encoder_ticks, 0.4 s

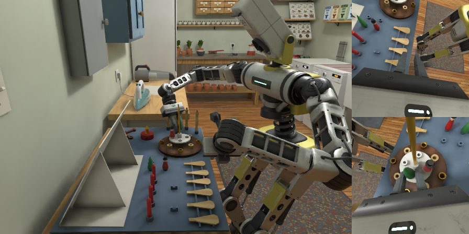R joints 62 71 -74 103 -60 70 -79, 382 -226 95, -12 66 -75, 98 19 0, 25. L joints 48 51 -37 97 -70 97 -69, 405 188 162, -23 -66 -71, -94 33 0, 21. Torso joints 370. Base. Camera 768 796 562, -32 -88 -35, -94 34 0
2752,2852,1211,3223,1366,2842,1146,25,2591,2627,1629,3150,1251,3148,1261,21,370,0,0,2048

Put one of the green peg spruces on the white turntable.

2777,2837,1174,3197,1378,2857,1130,0,2592,2627,1629,3149,1251,3148,1260,21,370,0,0,2048
